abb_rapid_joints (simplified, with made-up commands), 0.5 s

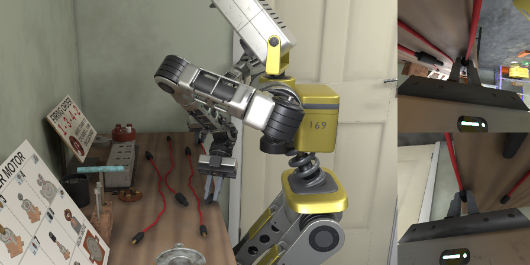R joints -19 99 -6 139 -128 84 -51, 290 -410 816, 16 -45 -88, 94 34 0, 15. L joints 110 -15 -126 124 -74 85 23, 220 112 816, 16 68 -72, -97 23 0, 15. Torso joints 328. Base. Camera 178 1226 1351, 7 -95 -29, -100 -7 0
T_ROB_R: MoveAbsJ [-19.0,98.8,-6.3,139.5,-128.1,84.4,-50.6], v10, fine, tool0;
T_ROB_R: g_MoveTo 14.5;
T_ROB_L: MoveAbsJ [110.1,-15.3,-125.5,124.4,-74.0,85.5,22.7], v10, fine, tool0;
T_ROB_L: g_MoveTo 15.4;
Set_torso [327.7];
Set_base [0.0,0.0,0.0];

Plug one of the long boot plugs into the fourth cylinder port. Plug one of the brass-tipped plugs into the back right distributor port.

T_ROB_R: MoveAbsJ [0.2,109.4,-18.6,140.0,-115.1,76.0,-51.5], v200, fine, tool0;
T_ROB_R: g_MoveTo 0.0;
T_ROB_L: MoveAbsJ [113.0,-7.7,-117.1,128.6,-72.7,90.4,23.3], v80, fine, tool0;
T_ROB_L: g_MoveTo 0.0;
Set_base [-0.1,0.0,0.0];
